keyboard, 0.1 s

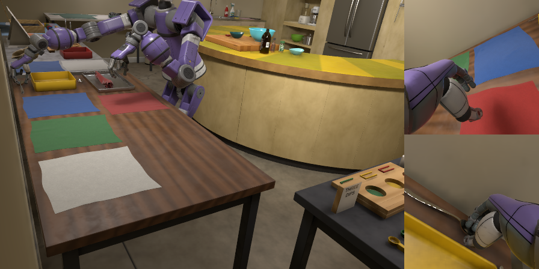R -885 511 1616, 1 100 1, -86 1 -51, 17, tips 15 31 125, 24 63 125, 6 63 125, -10 40 66. L -348 387 1455, -1 100 0, 65 0 76, 45, tips 15 -16 124, 24 -76 125, 7 -77 125, -10 -41 66. Base. Camera 1409, 3 41 91, 100 -8 0

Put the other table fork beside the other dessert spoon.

R> x2 index 0 -3 0 middle 0 -5 0
